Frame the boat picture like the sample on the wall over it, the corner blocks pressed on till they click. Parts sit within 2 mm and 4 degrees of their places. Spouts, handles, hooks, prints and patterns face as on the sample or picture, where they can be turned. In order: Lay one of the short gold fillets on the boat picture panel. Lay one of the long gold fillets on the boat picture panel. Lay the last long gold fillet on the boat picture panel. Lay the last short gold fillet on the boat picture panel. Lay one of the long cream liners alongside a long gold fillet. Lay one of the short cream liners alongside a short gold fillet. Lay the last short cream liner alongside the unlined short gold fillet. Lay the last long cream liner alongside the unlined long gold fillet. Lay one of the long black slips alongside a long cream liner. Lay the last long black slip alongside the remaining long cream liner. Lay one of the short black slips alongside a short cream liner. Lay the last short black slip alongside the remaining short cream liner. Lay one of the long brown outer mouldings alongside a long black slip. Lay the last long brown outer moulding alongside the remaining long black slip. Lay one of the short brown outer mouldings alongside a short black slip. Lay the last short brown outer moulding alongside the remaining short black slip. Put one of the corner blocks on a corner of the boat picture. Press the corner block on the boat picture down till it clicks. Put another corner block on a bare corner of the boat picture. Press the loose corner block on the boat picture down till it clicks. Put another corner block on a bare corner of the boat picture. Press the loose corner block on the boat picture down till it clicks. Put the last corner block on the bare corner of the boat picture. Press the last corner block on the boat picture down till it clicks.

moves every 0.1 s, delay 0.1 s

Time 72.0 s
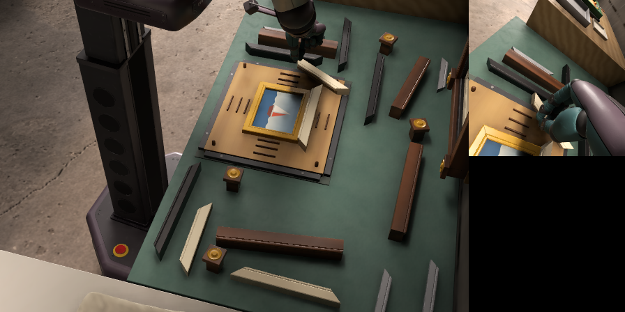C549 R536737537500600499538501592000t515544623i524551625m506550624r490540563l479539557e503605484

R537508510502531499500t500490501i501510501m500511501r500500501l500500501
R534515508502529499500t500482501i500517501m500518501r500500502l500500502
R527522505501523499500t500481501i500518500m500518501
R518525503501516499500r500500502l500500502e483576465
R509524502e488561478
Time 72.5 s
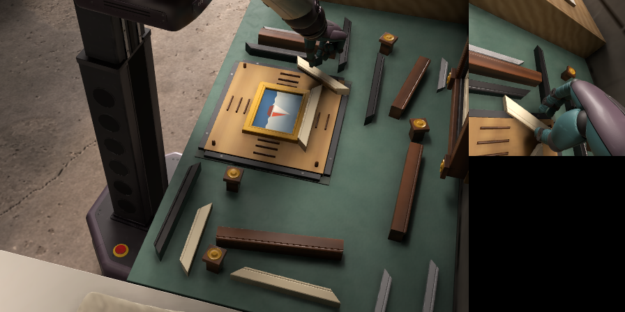C549 R549743541500600501569500573028t515525625i524568626m506569626r490540565l479539558e498626468

R504517501
hold
hold
R499501501
hold
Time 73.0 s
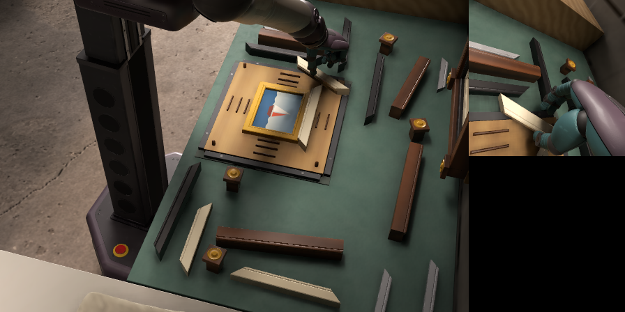C549 R551748541500600501572499569034t515522625i524571625m506571626r490540566l479539560e495642462

hold
R499506500499500500500
R499511500499499500500
R499515500
R499514501t500507500i499495500m500494500
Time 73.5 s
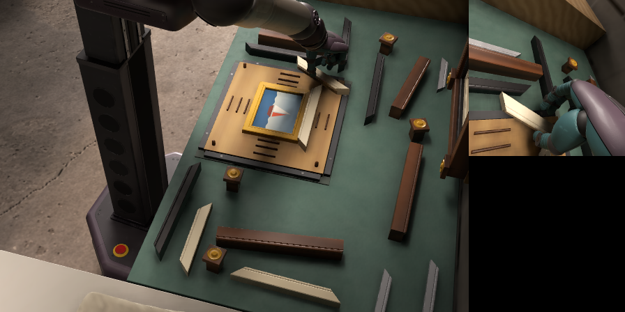C549 R551751541500600501572499570034t515522625i524571625m506571626r490540566l479539560e495645462

hold
Rt500507500i500495500m500494500
R499501500t500506500i500495500m500494500
Rt500500499i500495500m500497499
Ri500497500m500499499
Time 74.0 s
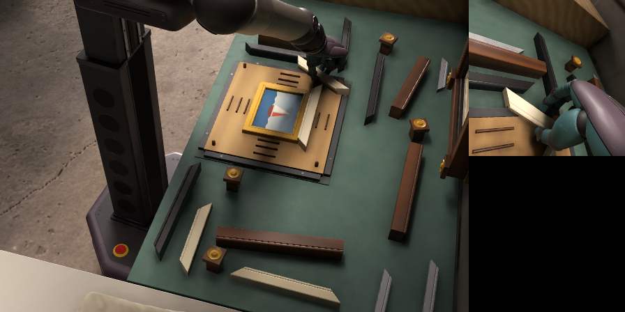C549 R551753541500600501572499570021t515529625i524565626m506565626r490540566l479539560e495647461

Rt500510497i499497499m500495498l500500499
Rt501520495i499495498m500493497r500500497l500500497
Rt502525492i499492497m500490496
R499498500t502523493i499491497m499489496r500500497
R499495500t502521493i499490497r500500497l501501498
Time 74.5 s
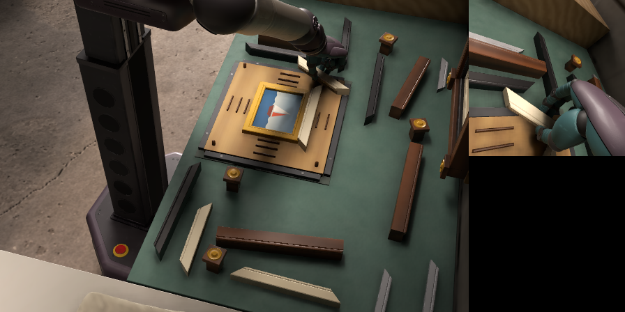C549 R551753541500600501572499570018t515531624i524565625m507564625r490540563l479539557e495647461

R499491500l501501498
R499486501r500500497l501501498
R499481501r500500497l500500498e499480503
R499478502
R498482506500498500500r500501498l500500498
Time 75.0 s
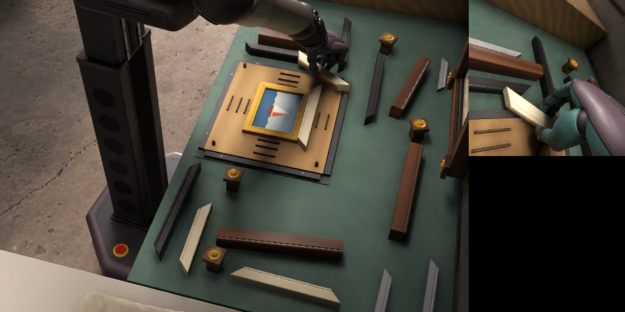C549 R551748541500600501572499570018t515531624i524564625m506564626r491540559l479540554e495641462

R496489511500495500500
R492496519500490500500
R487499525499484500500r499501499l500501499
R479500521499478501500
R471500512499473501500
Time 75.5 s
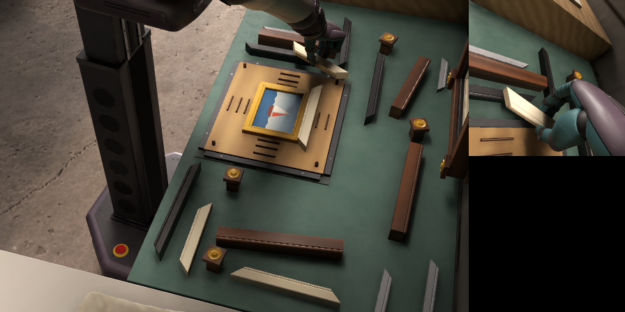C549 R548746547500600500563500578018t515531624i524564625m506564626r490541557l479541552e500636465

R464500493499472501500r500501499l500501499
R461500477499473500500
R464505468499478500500
R470510467499484501500
R480514476500490501500
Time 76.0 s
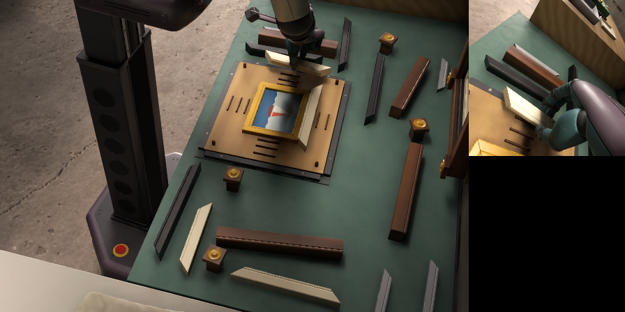C549 R534747541500600499530501595018t515531624i524564625m506564626r490542556l478542551e509617479

R489513486e500509495
R495509495e500510494
R497505499e500506496
Re501502499
R499500500499500500500
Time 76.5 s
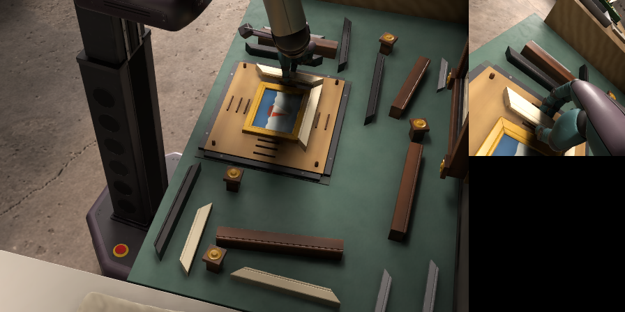C549 R531751537500600499526501597018t515531624i524564625m506564626r490542556l478542551e509619477

hold
hold
R498500497501499499500
R497501494502498498500
R497502491503497498500
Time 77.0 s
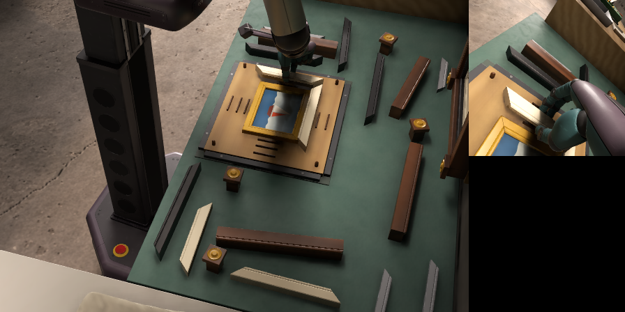C549 R531751537500600499525501597018t515531624i524564625m506564626r490542556l478542551e508620477

R497502491503497498500e490507490
R498503493
hold
R499502498
R499502500t501516495i499492497m500491496r500501500
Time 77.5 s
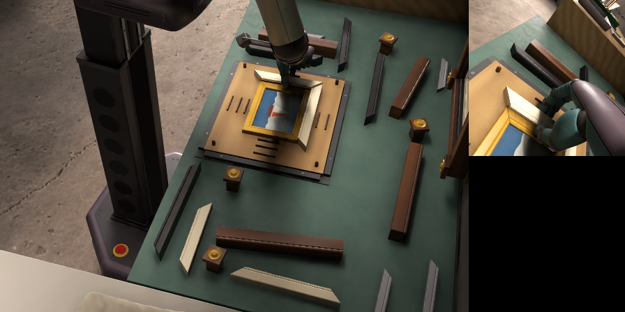C549 R531752534502600502523498597018t515531624i524564625m506564626r490542556l478542551e506622474

R499502500t500505499i500497499m500497499
Rt500499500i500501500m500501500r500499500
R499501500t500497500i500503500m500503500r500499500
R499500500t500495500i500505500m500505500
R499493500t500493500i500506500m500506499r500499504l501498502
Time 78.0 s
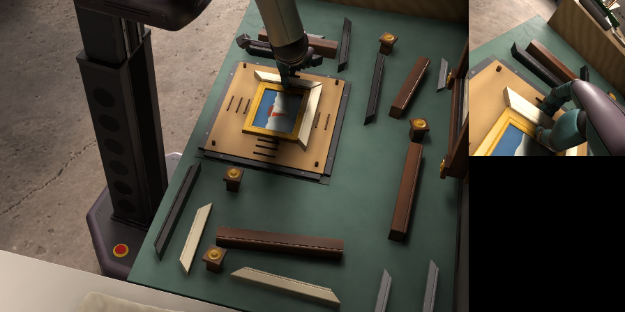C549 R531752534502600502522498597024t515529624i524568625m506567626r490542556l478542551e506622474

R498485498500501500500t500492500i500504500m500504499l500499503
R495474492500504500500t500496500i500501500m500501500r500499507l501498506
R491469483500507500500m500501500l500499504
R484472468500513500500r500500504
R478481455500519500500l500500502
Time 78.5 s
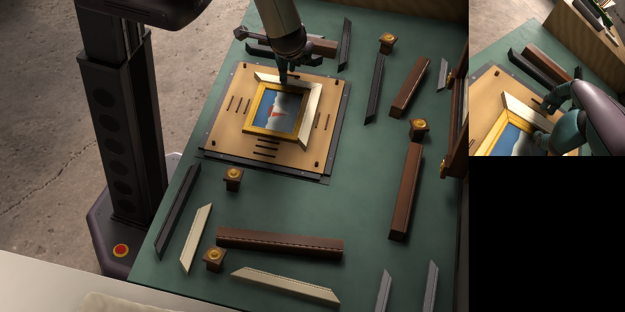C549 R529745531502600501527498596034t515522624i524571625m506571625r490540563l479540557e501615475

R471490441500524500500r500500502
R467496433500528500500m500499500l500500502
R465499428500530500500e431494489
R464500426500531500500
R464500425500531500500
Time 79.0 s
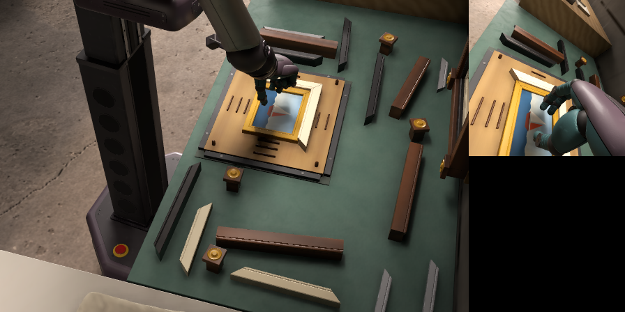C549 R517741503502600501562498578034t515522624i524571625m506571625r490540566l478540559e470609469

R464500426500530500500
R464500426500531501500
R464500426500531501500e461499504
R464500426500531501500e467500504
R464499426500531500500e472502503
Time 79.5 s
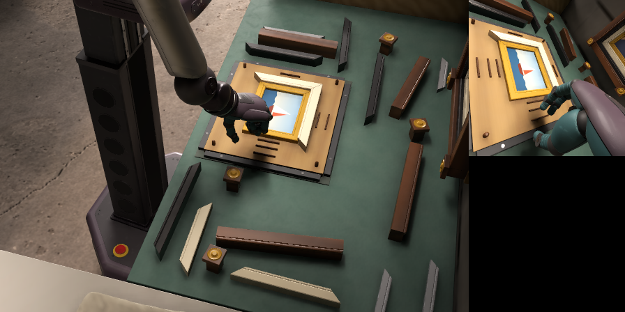C549 R504741476502600501587498549034t515522624i524571625m506571625r490540566l478540559e454608469

R464500426500531500500
R464499426500531500500
R464500427500531500500
R465500427500530500500
R467504433500528500500
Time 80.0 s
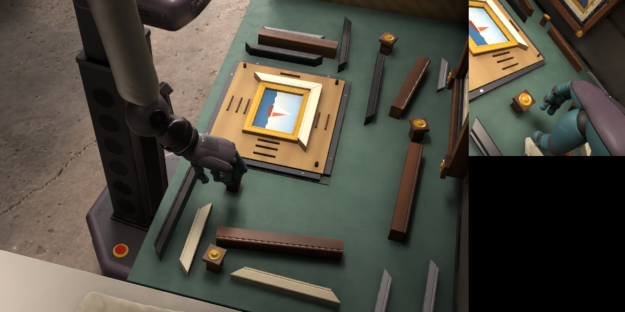C549 R489741443502600500600498504034t515522624i524571625m506571625r490540566l478540559e443611470

R472508440500525500500e491517493
R478517454499520500500e493522490
R484524467499514500500e492526489
R491525481499508500500e493524490
R495522491
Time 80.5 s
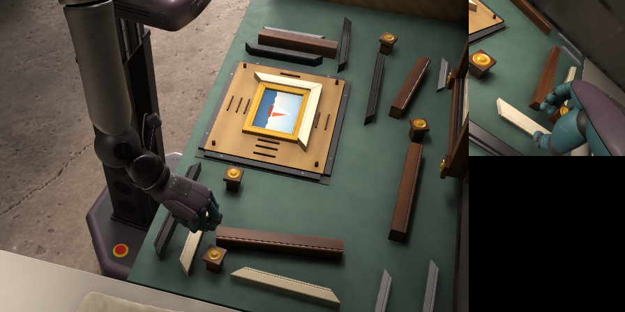C549 R480748424502600500597498477034t515522624i524571625m506571625r490540566l478540559e439619466

R499514498
hold
hold
hold
hold
R501506502500501500500
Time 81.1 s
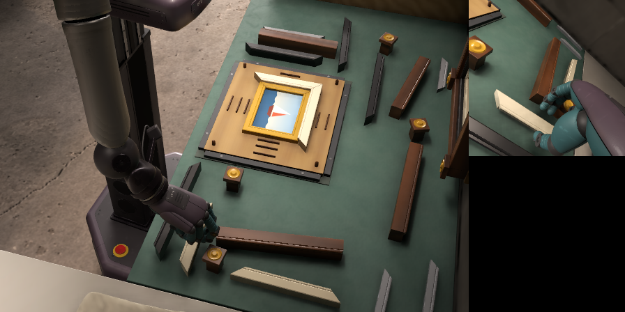C549 R480752423502600500597498476034t515522624i524571625m506571625r490540566l478540559e438623465

R502511502
R502515502
R501513501t500505500i500496500m500495500
R500509501499500500500
Ri500496500m500495500
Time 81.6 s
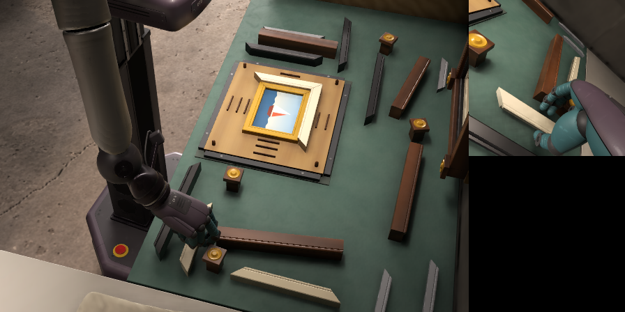C549 R481757424502600500597498476027t515525624i524568625m506567625r490540566l478540559e437627463

Rt500504500i500496500m500495500
Rt500504500i500496500m500495500
Ri500495500m500495500
Rt500499500i500495500m500501500
Rt500505499i499498500m500498499
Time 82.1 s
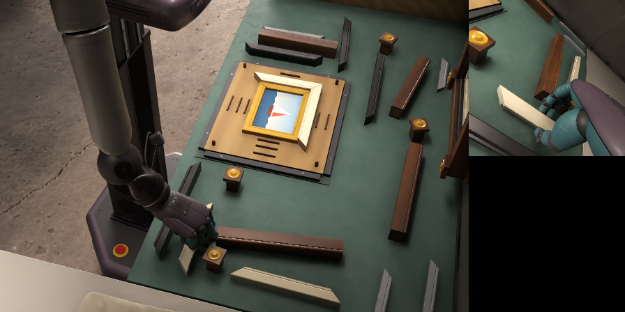C549 R481757424502600499597497476021t515527625i524564626m506563626r490540566l478540559e437627463

Rt501515496i499496498m500494497r500500498l501500498
Rt502523493i498493497m500490496r500500497
R500498501t502522493i498491497m499490496l501501497
R500491501i498490497m499489496r500500497
R500481501500501500500r500500497l500500498
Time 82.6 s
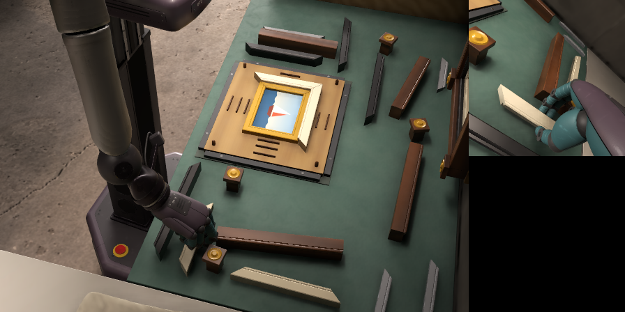C549 R481757424502600499597497476019t515530624i523564625m506563625r490540563l479540556e437627463

R502469503500504500500i499489497l500500498
R505460505500509500500r500500497l500500498
R511461511500518500500
R515467515500525499500r500501497l500501498e476474524
R515480519500526500500e459492523
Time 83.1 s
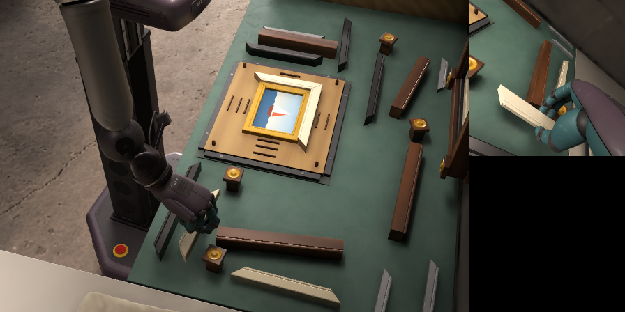C549 R483745425502600499593497464018t515529624i524563625m506563625r491540559l479540554e436617468

R514493524502522500500e433524523
R512497522502519501500r499501498l500501498
R511497518500518500500e421561526
R511494514498519500500e443553521
R516496522498525500500r500502499e464548512
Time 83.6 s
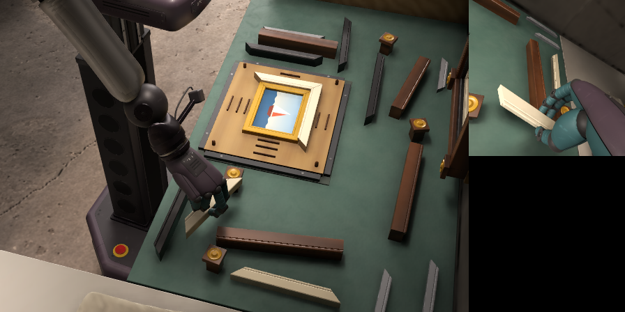C549 R488742434502600500577499436018t515529624i524563625m506563625r490542556l478542551e408630479

R523497532498532500500e484544500
R531498545499538500500e505539484
R536497557499543499500e535531465
R540498567499545499500e570521446
R542498575499546499500e599522437
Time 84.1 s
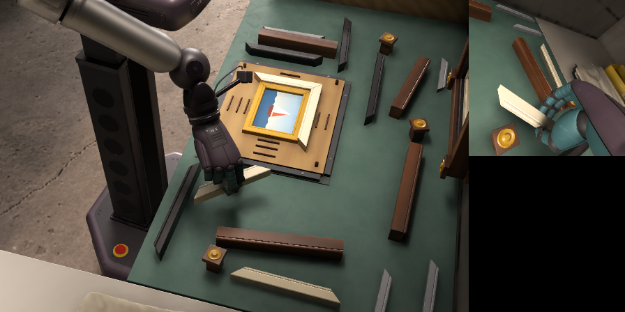C549 R500741452501600499536499407018t515529624i524563625m506563625r490543555l478542551e412644472

R541500579499544500500e614543442
R537504580500541501500e619558456
R531511574500535502500e620554472
R524519561500527502500e610536486
R517525544500518502500e589519496
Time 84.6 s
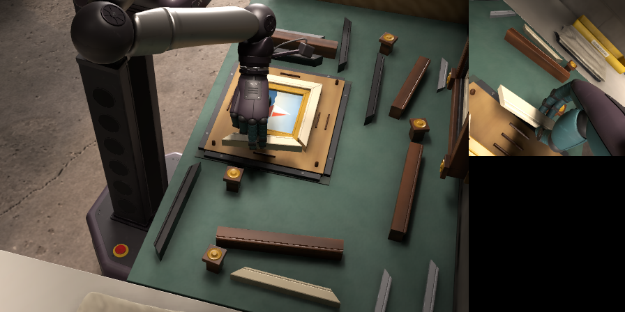C549 R513742479502600498486498401018t515529624i524563625m506563625r490543555l478542551e447658456

R509525526500510502500e559507500
R503519512e534501502
R500512504
R499505501
hold
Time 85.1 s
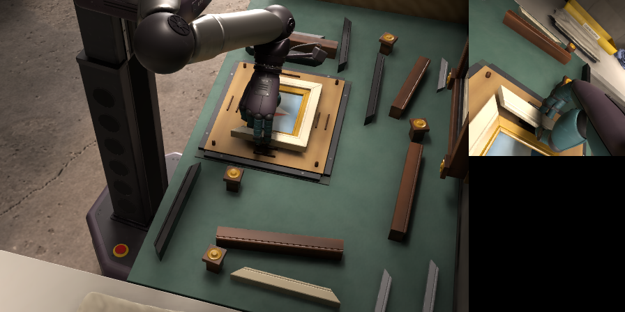C549 R517750487499600497474497403018t515529624i524563625m506563625r490543555l478542551e471663455

R499500501
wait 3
R500500503t500521493e506498501
R500501505499499501500e513495501
R500502507499498501500e517492501
R500502507e517493502
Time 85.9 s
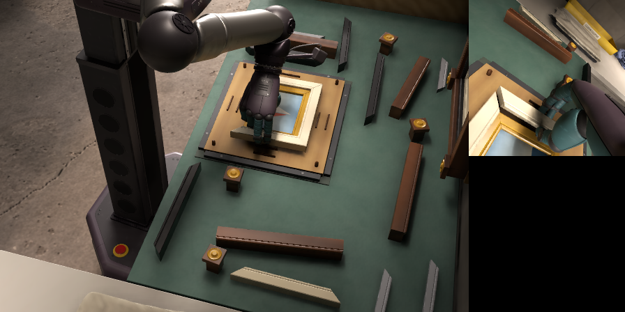C549 R517751488499600497475497403018t514529624i524563625m506563625r490543555l478542551e473662455

R500502506e513496502
R499502504500499500500
R499502502
R499502501t502516496i499493498m500492497
Rt500505499i500497499m500497499
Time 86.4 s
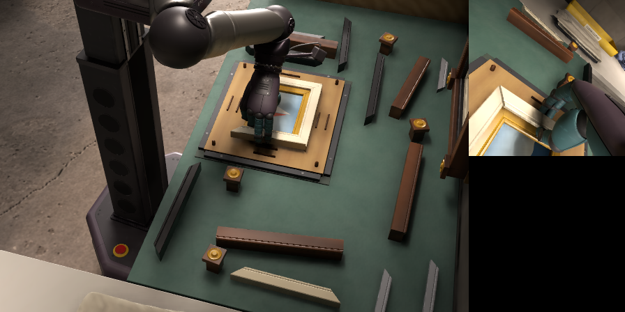C549 R517752490498600496476496403019t514529624i524563625m506563626r490543555l478542551e477661456

R500502501t500499500i500501500m500501500
Rt500497500i500503500m500503500
R499500501t500495500i500505500m500505500
R499494500t500493500i500506500m500507499r500498504l500498504
R499487498t501492500m500505499r500499503l500499503e503482500
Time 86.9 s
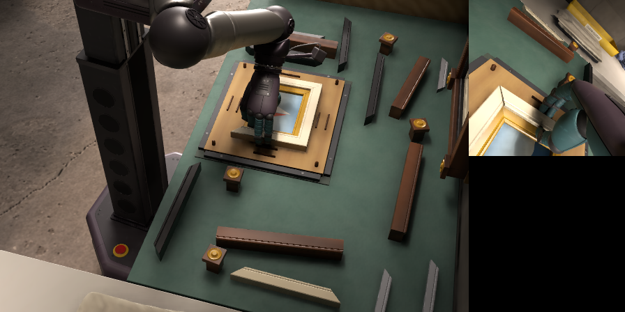C549 R517752490498600497477497403028t514525624i524568626m506569626r490543556l478542551e477660456

R500480489t501497500i500502500m500502500r500498507l501498506e501466501
R501476477i500501500m500501500r500499503l500499503
R503481459l500500503
R503488443501501500500r500500502l500500502e464466500
R504495428e460472501
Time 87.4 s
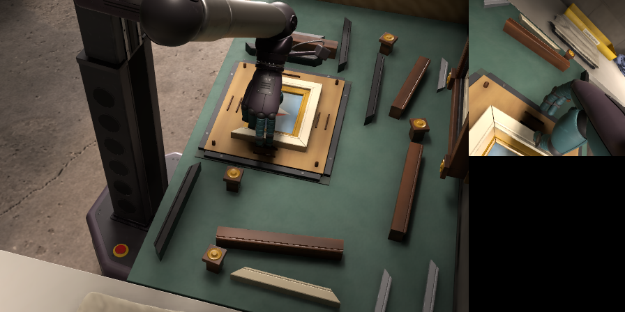C549 R518745481498600497476496403034t515522624i524571626m506571625r490541562l478540557e475649455

R505497419501501499500e459476502
R505498413501501499500r500500502l501500501e465481503
R505498411r500500502e472486503
R505498411501501499500l500500501e479493502
R505498411r500499501l500499501e486498501
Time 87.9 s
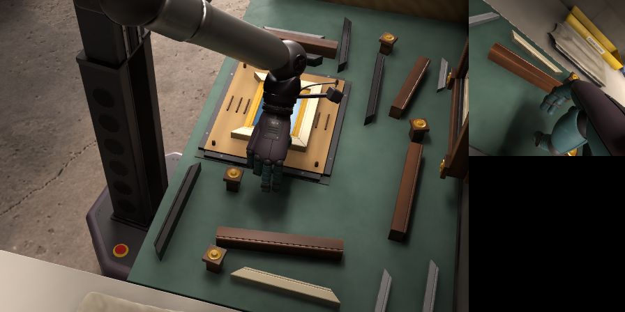C549 R520745449498600499475499403034t515522624i524571626m506572625r490541565l479540559e460640456

R505498412501501499500r500499501e493503500
R505499413e500510498
R505501418501501499500e505515497
R504503426e509519496
R503510441e511523496
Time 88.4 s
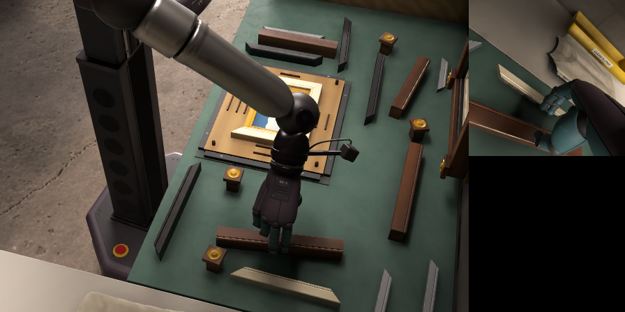C549 R523745414499600501474501404034t515522624i524571626m506572625r490540566l479539560e457641456

R502516457
R501519476
R501518489
R500512497
hold
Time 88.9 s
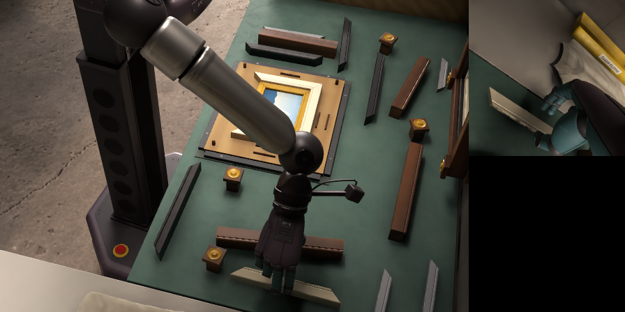C549 R524751399500600501474501404034t515522624i524571626m506572625r490540566l479539560e461649455

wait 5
R500499502
hold
R499499502
hold
hold
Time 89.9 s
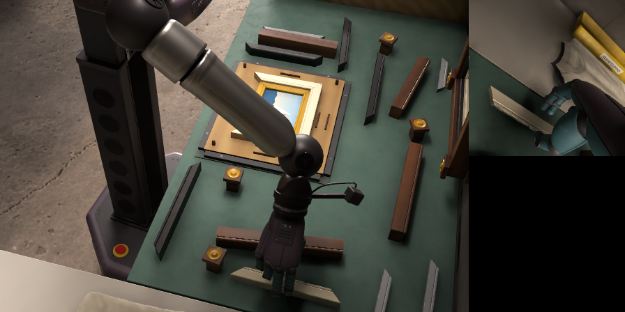C549 R524752399500600501473501404034t515522624i524571626m506572625r490540566l479539560e461650455

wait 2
R500504502500501500500
R501509502
R501513502
R501512502500501500500t500505500i500494500m500495500
R500508501
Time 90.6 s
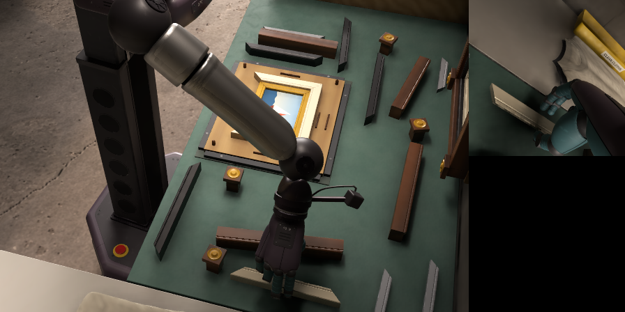C549 R525755399500600501473501404034t515522624i524571626m506572625r490540566l479539560e462652454

Ri500494500
Rt500504500i500494500m500495500
Ri500494500m500495500
Rt500501500i500498499
Rt500499500
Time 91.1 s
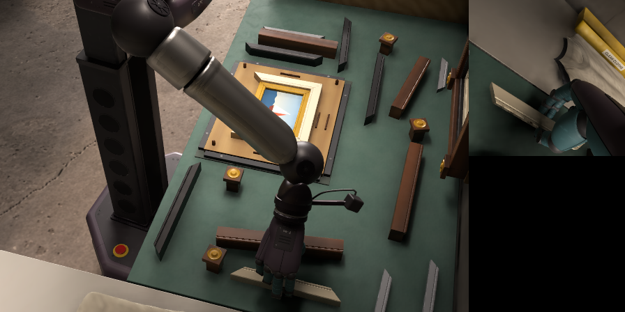C549 R525757399500600501472501404021t515526625i524563626m506564625r490540566l479539560e463653454

Rt501509498i499494498m500497499r500500499l500500499
Rt501517495i498490497m500494497r500500497l501500497
Rt502524493i498488497m500491496
R500498502t502522493r500500497l501501497
R500490502r500500497l501501497
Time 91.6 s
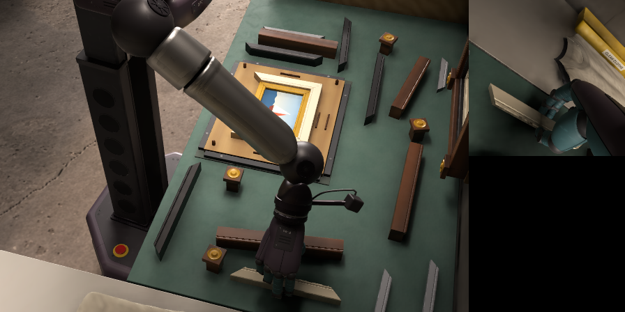C549 R525757399500600501472501404019t515528624i524562626m507563625r490540563l479539557e463653454

R499480502i498488496m499491496r500500497
R498464505500502499500r500500497l500500498
R497453512500504499500r500500497l500500498e488469503
R496445526500509500500e487464505
R494446541500515500500e489461507
